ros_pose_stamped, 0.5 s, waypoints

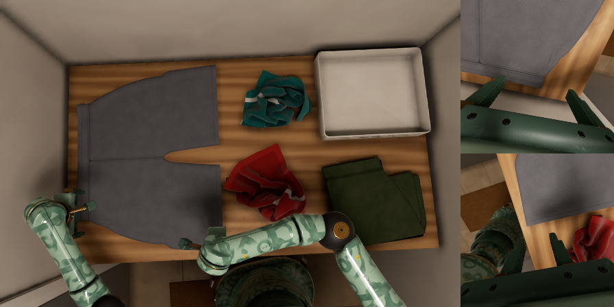R 391 115 949, 0 1 -100, 98 -20 0, 44. L 574 494 931, 1 0 -100, -98 19 -1, 110. Base. Camera 493 54 2025, 14 -3 -99, -23 -97 0
right_pose: {position: {x: 0.3913, y: 0.1148, z: 0.9485}, orientation: {x: -0.774, y: -0.633, z: -0.003, w: 0.001}}
right_gripper: {position: 0.0440}
left_pose: {position: {x: 0.5738, y: 0.4935, z: 0.9309}, orientation: {x: -0.638, y: 0.770, z: -0.005, w: 0.005}}
left_gripper: {position: 0.1100}
base: {forward: 0.0000, left: 0.0000, turn_left: 0.000}

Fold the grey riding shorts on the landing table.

right_pose: {position: {x: 0.3954, y: 0.1134, z: 0.9468}, orientation: {x: -0.775, y: -0.632, z: -0.003, w: 0.002}}
left_pose: {position: {x: 0.5812, y: 0.4944, z: 0.9282}, orientation: {x: -0.639, y: 0.769, z: -0.002, w: 0.007}}
base: {forward: -0.0129, left: 0.0148, turn_left: 0.013}
